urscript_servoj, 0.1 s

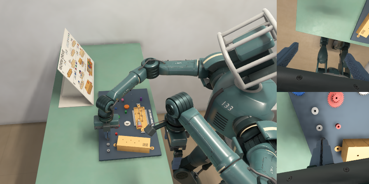R joints 84 18 -91 63 -94 85 -45, 574 -107 47, 0 0 -100, -100 -1 0, 2. L joints 131 51 -97 111 -57 103 -117, 359 208 327, 0 0 -100, 0 -100 0, 110. Torso joints 344. Base. Camera 544 720 1047, -10 -74 -66, -99 11 2
servoj([1.4595, 0.3119, -1.5882, 1.0960, -1.6404, 1.4754, -0.7899]) # right
rq_move(250) # right
servoj([2.2852, 0.8886, -1.6995, 1.9413, -0.9913, 1.8028, -2.0494]) # left
rq_move(0) # left
set_torso([0.344])
set_base([0.000, 0.000, 0.0000])

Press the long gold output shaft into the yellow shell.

rq_move(255) # right
